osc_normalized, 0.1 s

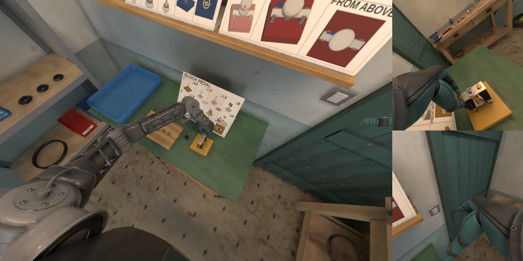R 539 -258 613, 49 29 -82, 50 -87 0, 96, tips 15 -12 123, 21 106 124, 4 106 125, -13 107 122. L 521 151 141, 0 1 -100, -3 100 1, 6, tips 17 -32 124, 16 -61 126, 6 -45 63, -10 -43 57. Base. Head 31 64. Camera 213 32 846, 38 22 -90, 51 -86 0

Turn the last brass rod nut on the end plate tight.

[0.000, 0.000, 0.000, 0.000, 0.000, 0.000, -1.00, 0.000, 0.000, 0.000, 0.000, 0.000, 0.000, 0.000, 0.000, 0.000, 0.000, 0.000, 0.000, 0.000, 0.000, 0.000, -0.005, -0.002, 0.315, 0.88, 0.000, 0.000, 0.000, 0.000, 0.000, 0.000, 0.000, 0.003, 0.010, 0.000, 0.006, 0.016, 0.000, 0.000, 0.000, 0.000, 0.000]
